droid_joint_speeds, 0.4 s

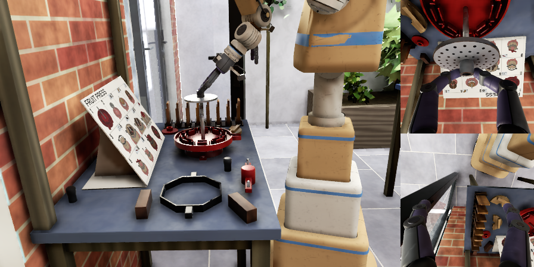R joints 124 37 -115 129 -70 18 73, 310 -249 277, 0 0 -100, -29 96 0, 126, tips 0 -74 146, 0 74 147. L joints 116 -9 -133 127 -74 -30 151, 415 182 223, 66 18 -73, -27 96 -1, 17, tips 0 17 145, 0 -17 145. Torso joints 591. Base. Camera 42 1215 441, 33 -89 -32, -94 -33 -5

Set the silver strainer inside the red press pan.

[0.00, 0.00, 0.00, 0.00, 0.00, 0.00, 0.00, 0.00, 0.000, 0.000, 0.000, 0.000, 0.000, 0.000, -0.06, -0.03, -0.04, -0.03, -0.01, -0.04, 0.02, 0.98, 0.000, 0.000, 0.000, 0.000, 0.000, 0.000, 0.000, 0.000, 0.000, 0.000]
